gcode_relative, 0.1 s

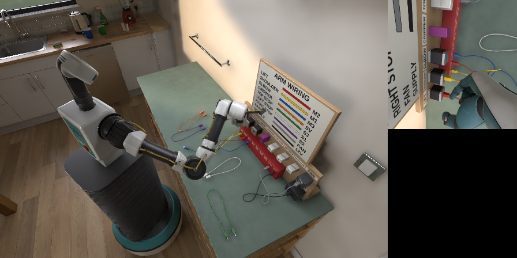R 566 -457 274, 85 45 -28, -18 -24 -95, 15, tips 15 26 124, 15 68 125, 7 44 74, -10 40 66, -22 39 60. Base. Camera -226 -812 1039, 51 47 -72, 62 -78 -6

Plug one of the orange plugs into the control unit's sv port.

G91 G1 X7.2 Y11.1 Z-7.0 A-2.4 B1.2 C0.0 S15.2
